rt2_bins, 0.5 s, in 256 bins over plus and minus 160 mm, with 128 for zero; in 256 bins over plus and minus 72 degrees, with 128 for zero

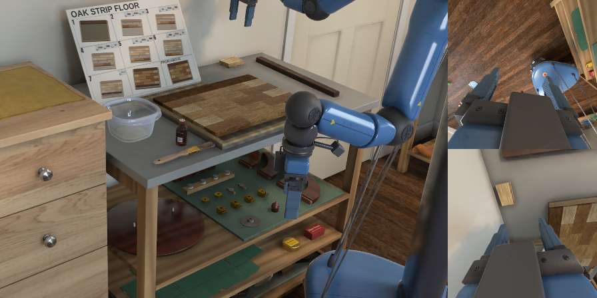R 547 -585 1002, 5 -5 -100, -73 67 -7, 66. L 381 457 888, 0 0 -100, 0 -100 0, 94. Base. Camera 500 1690 1626, 3 -89 -45, -100 -7 7

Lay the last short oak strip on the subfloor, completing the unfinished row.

0 145 67 137 130 131 129 75 128 128 128 128 128 128 0 128 128 128
